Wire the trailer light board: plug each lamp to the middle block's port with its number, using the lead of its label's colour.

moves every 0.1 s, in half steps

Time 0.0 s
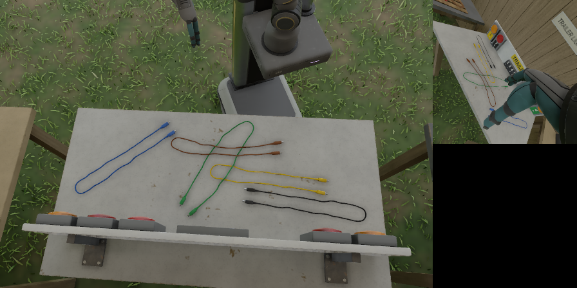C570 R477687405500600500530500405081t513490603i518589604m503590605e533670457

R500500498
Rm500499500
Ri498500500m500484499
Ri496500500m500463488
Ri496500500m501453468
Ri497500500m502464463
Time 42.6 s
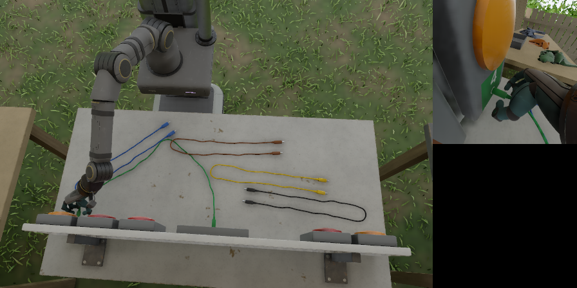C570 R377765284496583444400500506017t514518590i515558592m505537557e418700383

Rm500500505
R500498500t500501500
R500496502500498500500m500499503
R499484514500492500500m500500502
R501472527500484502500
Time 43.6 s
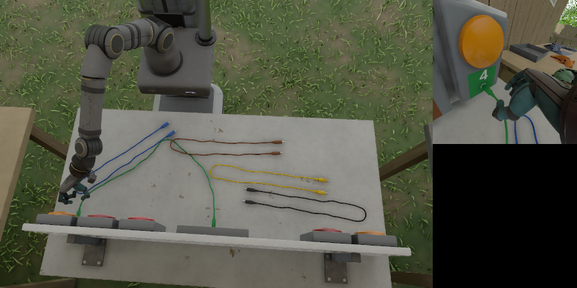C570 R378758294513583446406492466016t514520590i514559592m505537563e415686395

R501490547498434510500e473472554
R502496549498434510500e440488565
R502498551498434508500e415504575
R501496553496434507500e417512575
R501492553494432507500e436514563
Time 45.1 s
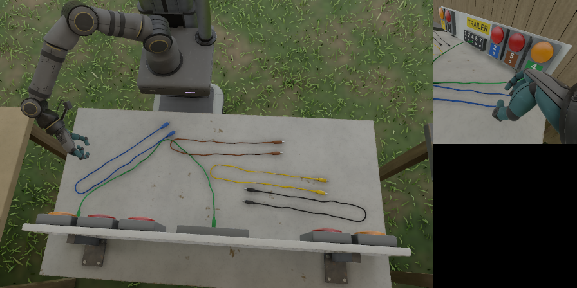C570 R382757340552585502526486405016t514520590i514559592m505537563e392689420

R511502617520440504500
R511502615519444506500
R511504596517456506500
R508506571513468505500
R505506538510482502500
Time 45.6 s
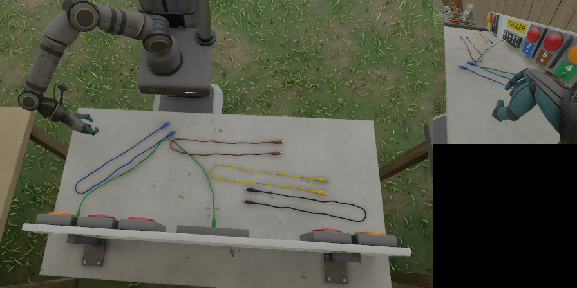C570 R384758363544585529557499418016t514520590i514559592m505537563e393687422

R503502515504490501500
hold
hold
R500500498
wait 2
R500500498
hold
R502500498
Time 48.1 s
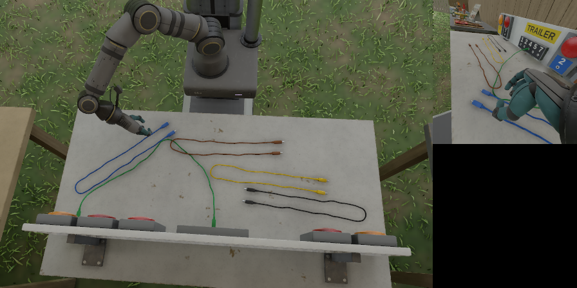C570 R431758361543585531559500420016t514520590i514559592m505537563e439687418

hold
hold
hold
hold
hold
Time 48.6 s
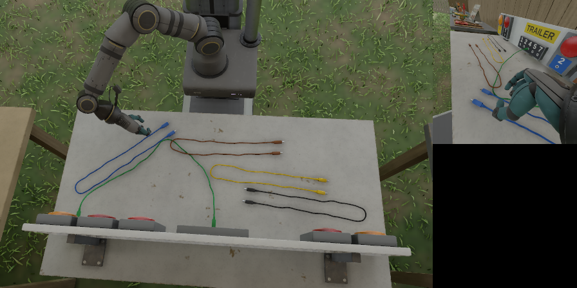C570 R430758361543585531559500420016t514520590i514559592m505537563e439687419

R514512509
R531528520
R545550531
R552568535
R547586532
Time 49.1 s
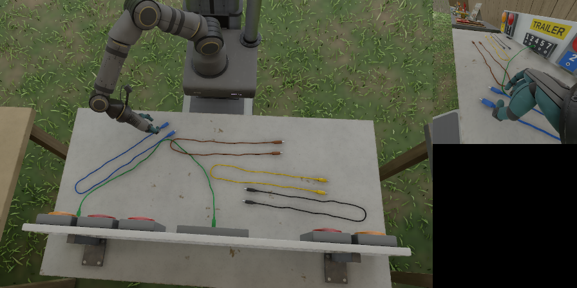C570 R438767366543585531559500419016t514520590i514559592m505537563e440685421

R538592526
R522578515
R511554506
R504526501
R500510500500502502500
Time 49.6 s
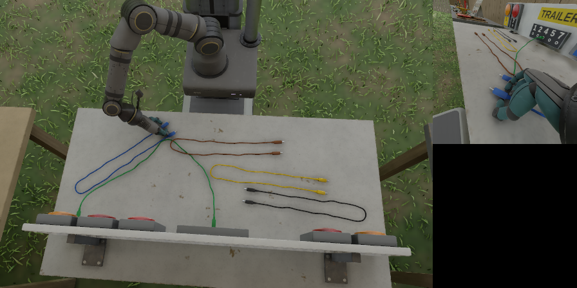C570 R442780369543585531559500420016t514520590i514559592m505537562e437689420

hold
hold
hold
hold
Rt500505500i500495500
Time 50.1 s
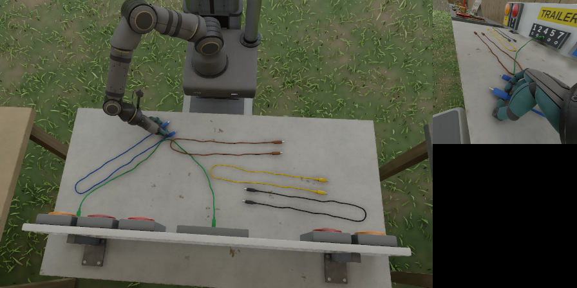C570 R442781369543585531559500419016t514520590i514559591m505537563e437689420

hold
R500500498i500495500
R500500498i501495500
Ri501495500
Rt500502500i501495500
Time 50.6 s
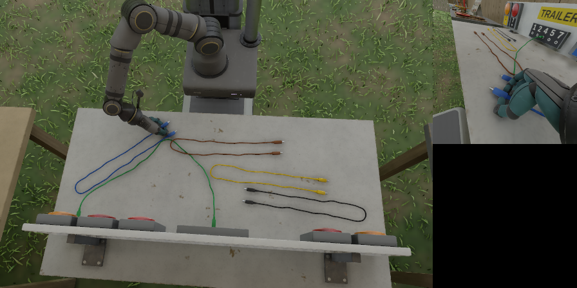C570 R442781369543585531559500419007t515525590i515552592m505537562e437689420

Rt500503500i500495500
Rt500503500i500495500
Rt500499500i500499500
Rt500505498i501495497m500500499
Rt501511494i502489493m500500497
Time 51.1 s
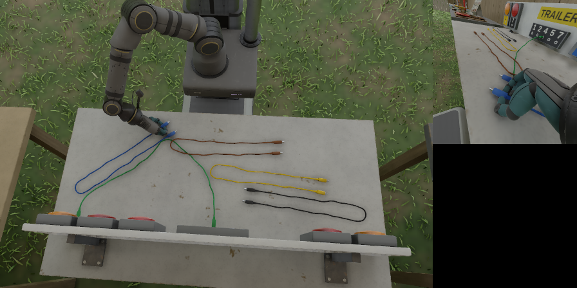C570 R441781369543585531559500419003t515526590i516548591m505537562e437689420

Rt502516492i503486490
Rt501511495i501490494m500500497
Rt502509496i499491495m500500497
Rt501507498i500494498
Rm500500497
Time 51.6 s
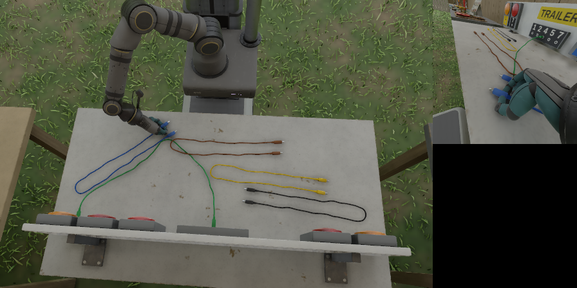C570 R441781369543585531559500419002t515527590i515547591m505537558e437689420

Rt501507497i501493496
Rm500500498
Rm500500498
hold
R505486495
R515464485502502500500m500501498
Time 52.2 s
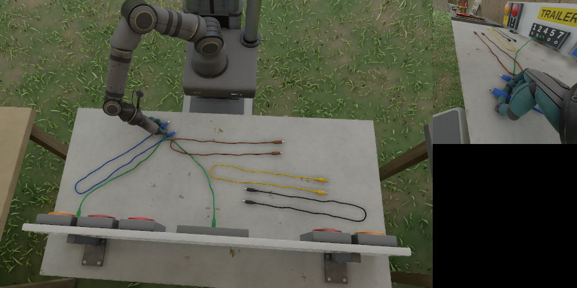C570 R442780369543585531559500419002t514527590i515547591m505537554e437689420

R536446462504508499500
R563444433509516498500
R584452407511526498500
R595462393513532497500
R596472389515540495500t502508497i502492496
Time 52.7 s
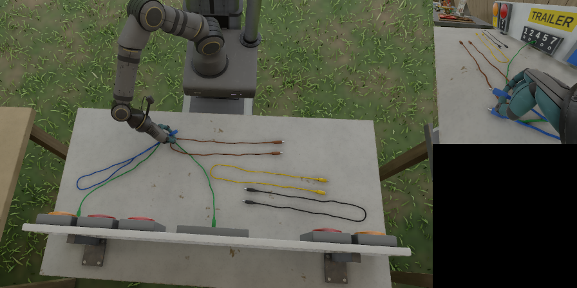C570 R455770354547583530548505412003t514527590i515547591m505538552e445682416

R592478390516548493500t502510496i502491495
R585484393518554493500t502511495i502489494
R582486396516560491500t502513494i502488492
R575488403514564491500t502514493i502486491
R569490410512566490500t502516492i502485490
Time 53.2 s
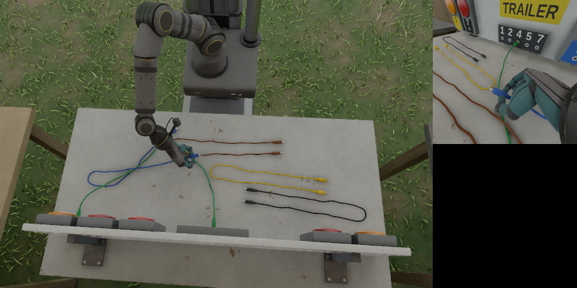C570 R474766331562576519511515402002t515528590i515547591m505538552e452680409

R560492416508568491500
R557494422506570493500
R551494429503572495500
R548494434501572496500
R543494439498572500500
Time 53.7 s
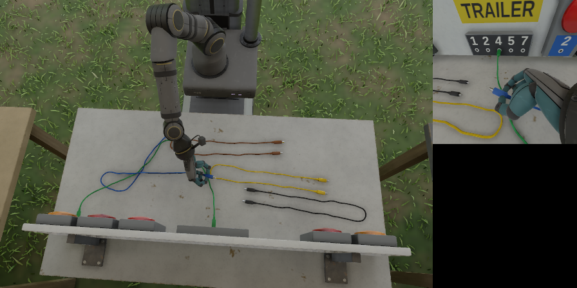C570 R486764315568573492468520407002t514528590i516547591m505538552e460678405

R540496443497570504500
R538496444498570508500e548502467
R537494446498570512500
R535494448497570514500
R532496451499570516500
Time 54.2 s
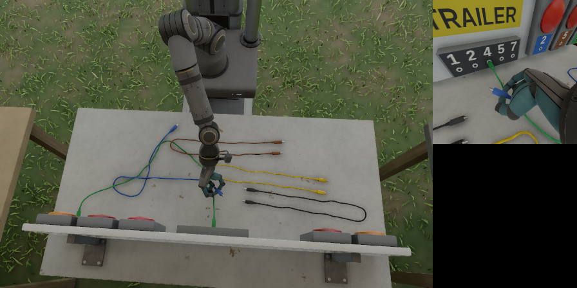C570 R494763302552575459425517435002t514528590i516547591m505538552e469679398

R530496453503570517500
R530498453505570517500
R528500455507570518500
R526502452509568518500
R522504453509558516500
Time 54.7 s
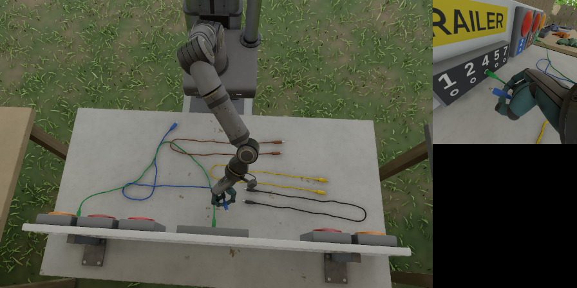C570 R500763289512581442401505487002t514528590i516547591m505538552e482691382

R515506454508542512500
R507506465505524507500
R500502478
hold
Rt503512494i502489493
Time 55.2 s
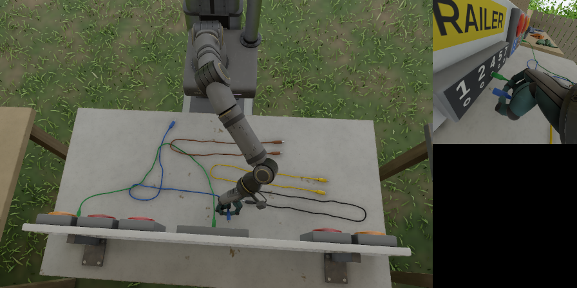C570 R502764283497583445400500506002t514528590i516547591m505538552e491704374

Rt503507497i501493496
hold
Rt502507497
hold
R498496502
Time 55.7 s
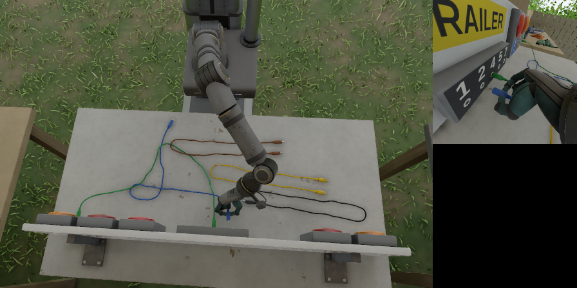C570 R501764283497583444400500506003t516527590i517547592m505538552e491704374

hold
hold
hold
R489510492
R483518482
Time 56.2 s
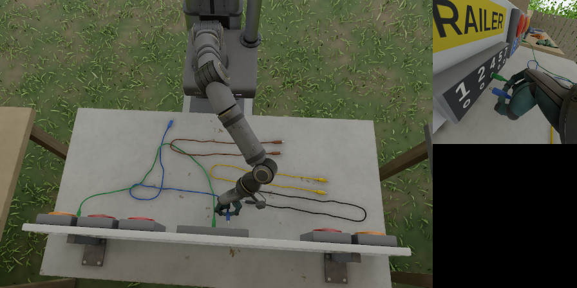C570 R501764282497583444400500506003t516527590i517547592m505538552e491704374

R484518478
R489510482
R497500485
R498498487
R502494488
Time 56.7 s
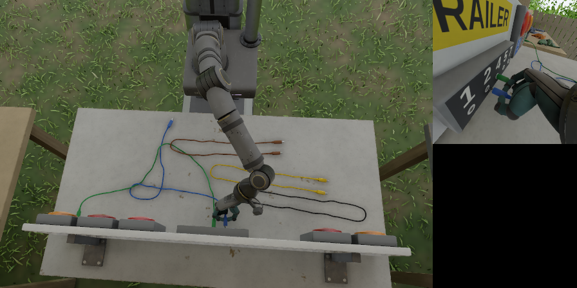C570 R499766278497583445400500506003t515527590i517547592m505538552e492708372

R504492491
Rt502508497
Rt502509496i501490495
Rt502511495i501489494
Rt503513494i501487492
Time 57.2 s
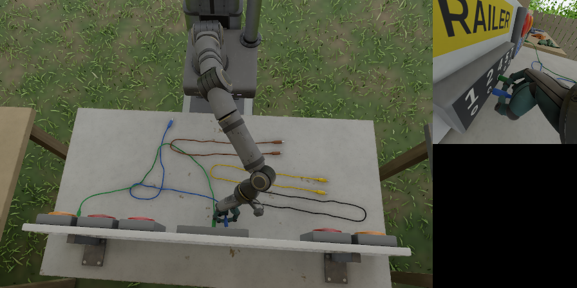C570 R500765278497583444400500506002t515528590i517547592m505538552e493710372

Rt503514493i500486490
Rt504516491i503485490
Rt503516491
Rt504518489i504484488
R498498498t504522486i505481485
R501498496i505480485
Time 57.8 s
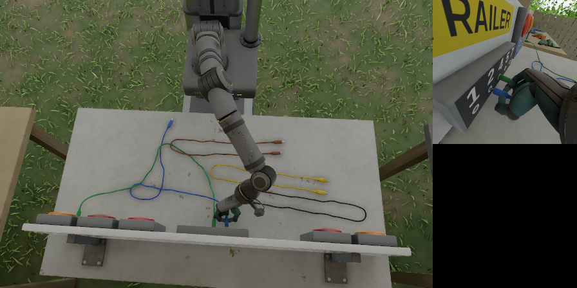C570 R500765278497583445400500506002t515528590i516547591m505538552e493710372

R501496494t504523485i505479484
R500496490
R500496488
R501498486
R501498484
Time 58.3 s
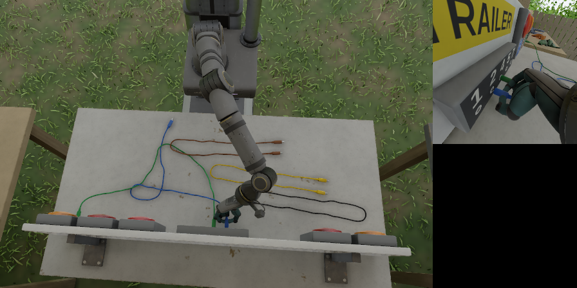C570 R500765277497583445400500506001t514529590i515547592m505538552e494711372

R502498482
R500498482
R501500486
hold
hold
hold
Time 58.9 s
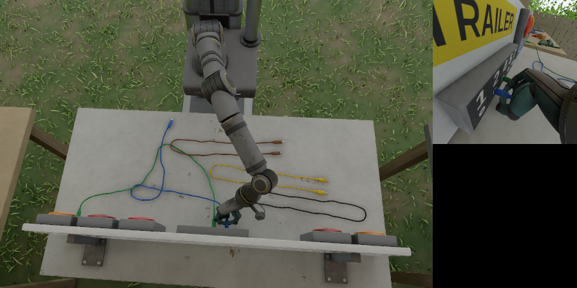C570 R500765275496583445400500506001t514529589i515548592m505538552e496714371

R499498496
R498500502
R497500505
R497500505500500500500
R497498505
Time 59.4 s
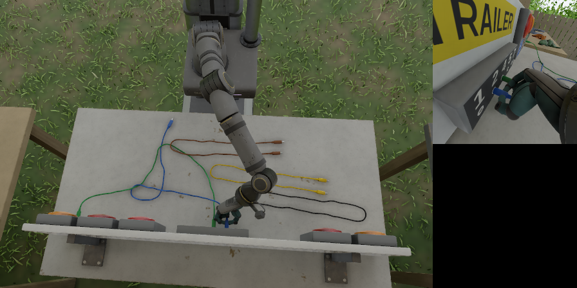C570 R500765276497583444400500506001t516529590i515547592m505538552e494712371

R497498504t502519488i505481486
Rt501516491i504484490m500501499
Rt500513493i503487492
Rt501516491i504485490
Rt501513493i503487492
Rt500505498i501495498
Rt501500500i500501500
Rt500499500
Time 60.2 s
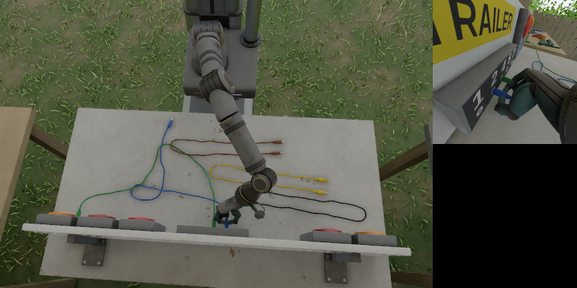C570 R500765276497583444400500506004t515527591i515548592m505539551e494712372

Rt500499499i500502499
Rt500498499i500502499
Rt499495500i499507500m500499502
Rt499490501i499510500m500499505
Rt499494501i499508500m500498507
Rt499499500i499507500m500498506
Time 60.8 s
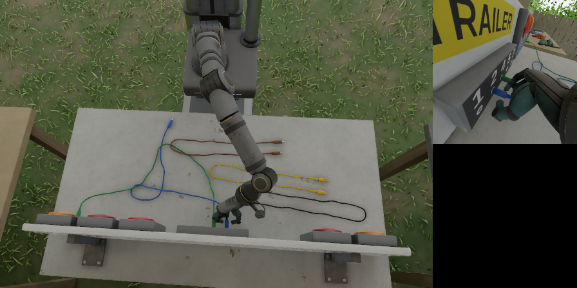C570 R501765276497583444400500506016t515518591i515556591m505537556e494711372

Rm500499506
Ri499505501m500500504
R495496503i499505501
R491482514500494500500i499505501
R486468530502484500500i499505501
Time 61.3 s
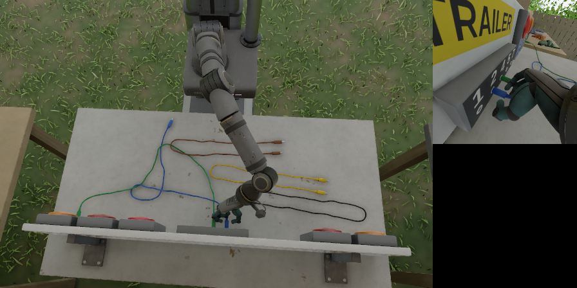C570 R501764277497583444400500506015t514520590i514559591m505536562e494710372

R476460546504464503500
R470460557504448503500i500499500
R463468564505436505500i500497500
R460476565505432505500
R458484565507430506500
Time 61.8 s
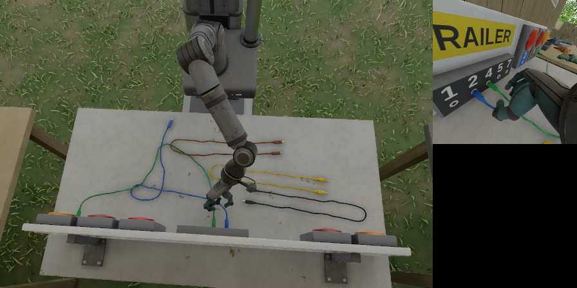C570 R495756288514584448405497469016t514520590i514560592m505536562e478687386

R457486563505430505500
R455490562503430505500
R455492562503430505500
R455496562504430503500
R455498560502432502500
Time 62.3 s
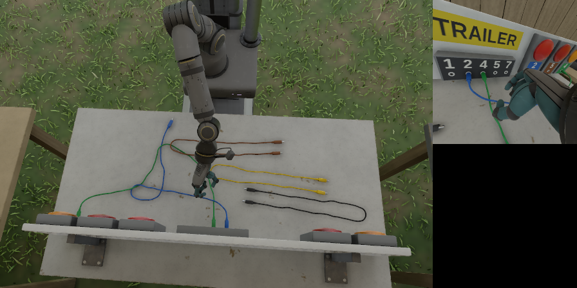C570 R486754302534587463433495426015t514520590i514559592m505536562e471674405

R455500560500430500500
R453502560500430500500
R454504564502430498500
R452508564502430498500
R452508564502430498500
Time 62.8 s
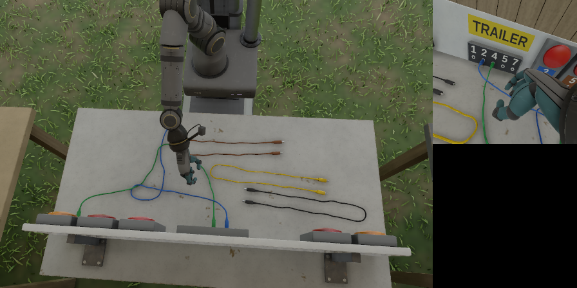C570 R477754315546587482474494404015t514520590i514559592m505536562e468671412

R450510563502430498500
R450512565502430498500
R450514565504430499500
R448516567504430499500
R447518569504430499500
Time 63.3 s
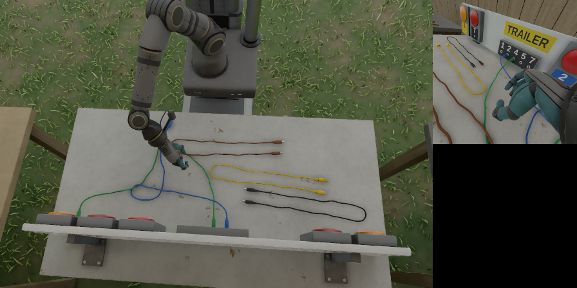C570 R467757330549587509525496403015t514520590i514559592m505536562e459676410

R445522572504432499500
R444526576504432499500
R443532578504432499500
R445536581506432499500
R444544585506432501500
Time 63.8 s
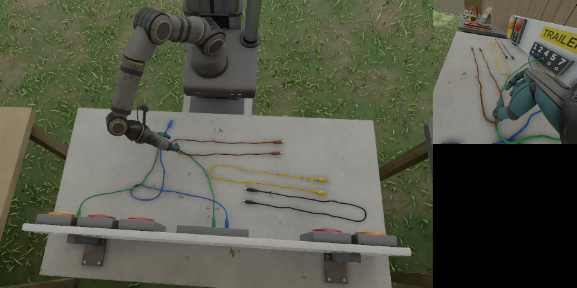C570 R455762347538586534570498428015t514520590i514559592m505536562e449684406

R448548583506436501500
R459548571504450501500
R473544552502466500500
R488530528502482500500
hold
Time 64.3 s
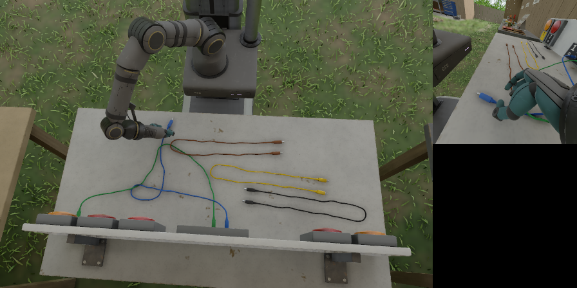C570 R445773363521585548592499460015t514520590i514559592m505536562e444690403

hold
hold
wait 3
R502500498
hold
hold
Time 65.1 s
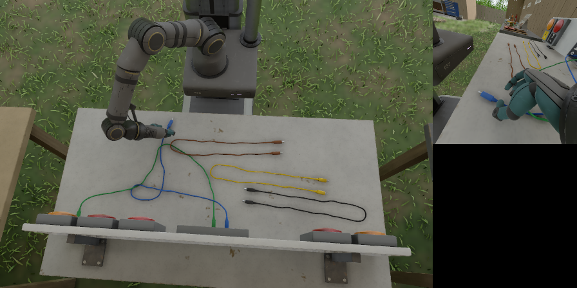C570 R445773364521585549592500461015t514520590i514559592m505536562e444691403

hold
R504506509
R506514520
R510528531500502500500
R510536533
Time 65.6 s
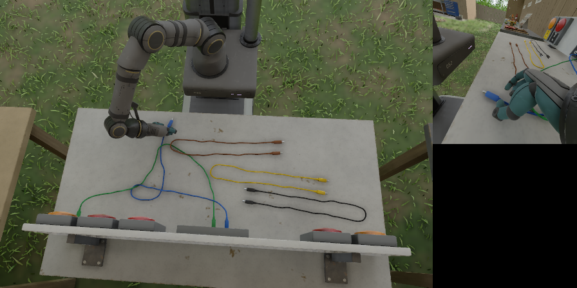C570 R446775366521585549592500461015t514520590i514559592m505536562e444690404

R509536526500502500500
R505526513
R501514504
R500506500
hold
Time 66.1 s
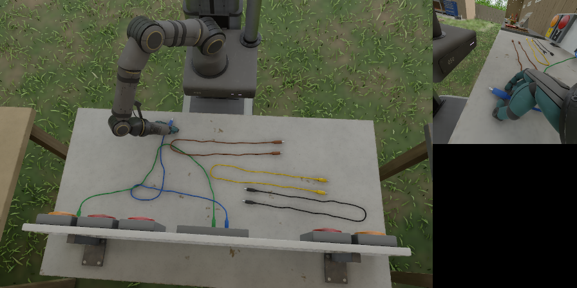C570 R447780370521585549592500460015t514520590i514559592m505536562e443691404

R500502500
hold
Rt500501500i500497500
Rt501504500i501495500
R500500500
Rt500504500i500495500
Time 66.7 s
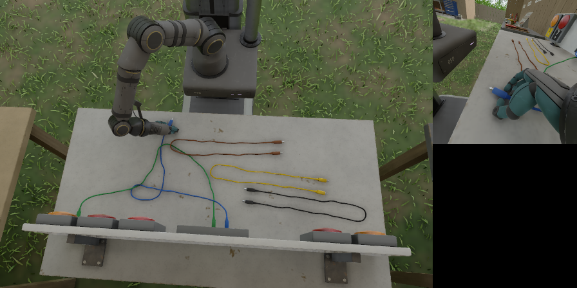C570 R447780370521585549592500460012t515522590i515556592m505536562e443691404

Ri500495500
Rt500502500i501495500
Rt500502500i501495500
Rt500503500i501495500
Rt500503500i500495500
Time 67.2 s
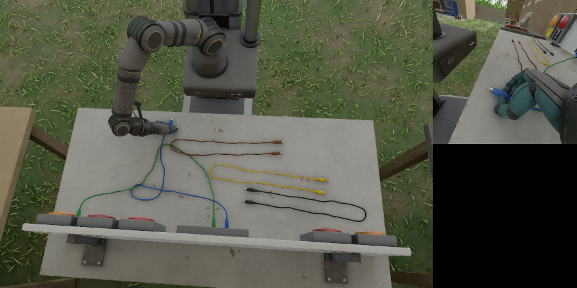C570 R447780370521585549592500460004t515526591i516549592m505536562e443691404

Rt500502499i500497498
Rt501508495i502492494m500500498
Rt501514492i503487490m500500497
Rt502515492i503487491
Rt502516492i502485491m500500497
